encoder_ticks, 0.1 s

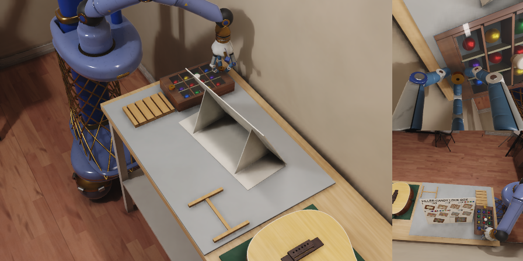R joints -27 51 35 81 -32 58 -150, 426 407 82, 1 0 -100, -78 -63 0, 32, tips 0 -24 146, 20 12 146, -21 12 147. Torso joints 532. Base. Camera 1755 -520 1441, -58 35 -73, 52 86 0
1743,2629,2444,2972,1681,2705,340,32,0,-24,146,20,12,146,-21,12,147,532,0,0,2048

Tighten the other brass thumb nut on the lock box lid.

1741,2628,2443,2974,1681,2703,344,24,0,-20,146,16,10,146,-17,9,147,532,0,0,2048
